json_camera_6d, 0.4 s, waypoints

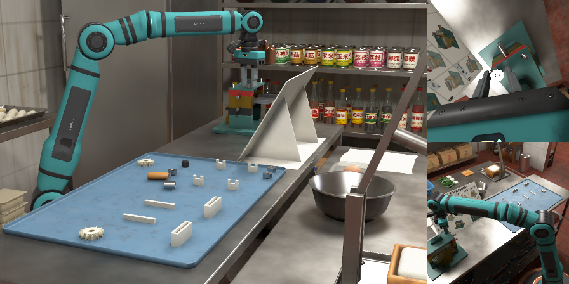R 131 -216 2093, 0 97 24, -75 -16 64, 34. Base. Camera 495, 0 -97 -25
{"arm": {"position": [0.131, -0.216, 2.093], "rotation": [-0.659, 0.184, -0.729, -0.752, -0.156, 0.641], "gripper": 0.034}, "base": [0.000, 0.000, 0.000]}

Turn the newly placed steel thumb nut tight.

{"arm": {"position": [0.131, -0.216, 2.093], "rotation": [0.338, 0.232, -0.912, -0.941, 0.085, -0.327], "gripper": 0.034}, "base": [0.000, 0.000, 0.000]}
